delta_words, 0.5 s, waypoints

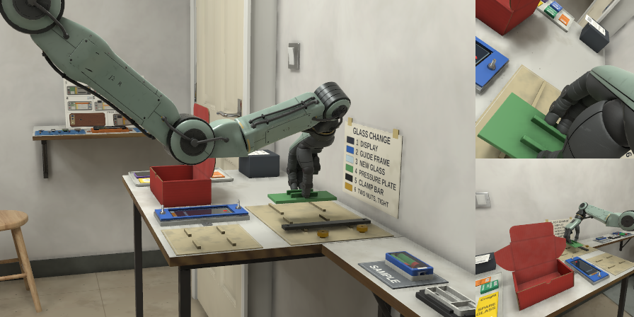R 164 361 1563, 0 100 0, -24 0 97, 33, tips 19 31 149, 31 83 150, 8 83 150, -13 51 67. Camera 1288, 0 18 98, 100 -1 0

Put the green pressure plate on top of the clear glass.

R left 198 up 9 away 22 ccw 2 close 14t501516496i499492498m500492498r500500500
